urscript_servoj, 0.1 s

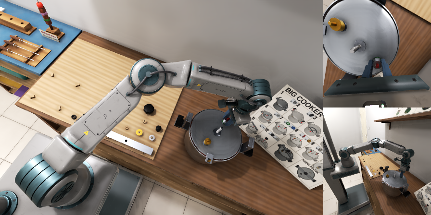R joints 17 70 -73 64 65 84 165, 510 -471 959, 0 0 -100, 88 47 0, 24. Torso joints 532. Base. Camera 100 -247 1626, 46 7 -88, 36 -93 11
servoj([0.2945, 1.2243, -1.2694, 1.1158, 1.1273, 1.4697, 2.8836])
rq_move(199)
set_torso([0.532])
set_base([0.000, 0.000, 0.0000])

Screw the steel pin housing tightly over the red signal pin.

servoj([0.2883, 1.2416, -1.3015, 1.1181, 1.1581, 1.4861, 2.9790])
rq_move(164)
set_base([0.000, 0.000, 0.0002])
